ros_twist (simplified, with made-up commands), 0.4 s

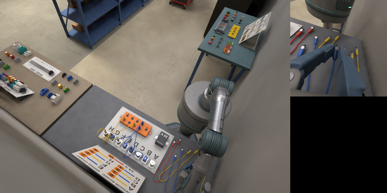R 384 -228 83, -58 65 -49, 74 68 3, 12. Base. Camera 493 -655 1254, -52 18 -84, 25 97 5

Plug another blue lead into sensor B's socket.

twist: {linear: {x: -0.039, y: -0.077, z: 0.134}, angular: {x: -0.78, y: -0.41, z: 0.28}}
gripper: {position: 0.000}
cmd_vel: {linear: {x: 0.000, y: 0.000}, angular: {z: 0.000}}
